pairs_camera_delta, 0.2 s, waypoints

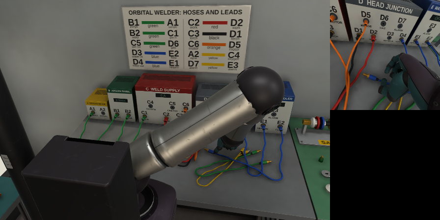R 221 157 1100, -28 66 70, 60 -45 67, 6, tips 18 32 107, 18 62 107, 6 44 74, -10 41 66, -21 39 60. Base. Camera 761, -5 -85 -53

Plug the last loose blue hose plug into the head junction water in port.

position x=-13 y=+24 z=+26 grip=-1 thumb thumb_x=+0 thumb_y=+1 thumb_z=+0 index index_x=+0 index_y=+1 index_z=+0 middle middle_x=+0 middle_y=-1 middle_z=+0 ring ring_x=+0 ring_y=-1 ring_z=-1 little little_x=+1 little_y=-1 little_z=-1 | base forward=+0 left=+0 turn_left=+0.0
